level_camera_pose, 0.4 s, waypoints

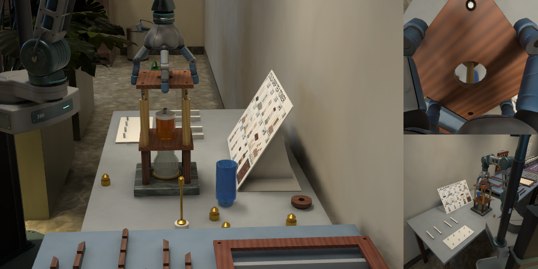R -103 412 1544, 0 100 0, 100 0 7, 153, tips 0 -86 158, 86 0 158, 0 86 158, -86 0 158. Base. Camera 1459, 0 35 94, 100 0 0
R474603636500600500600500507153t500500500i500500500m500500500r500500500 B500500500

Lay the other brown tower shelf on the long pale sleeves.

R474605636500600500600500507138t500518504i474498504m500474504r527498504
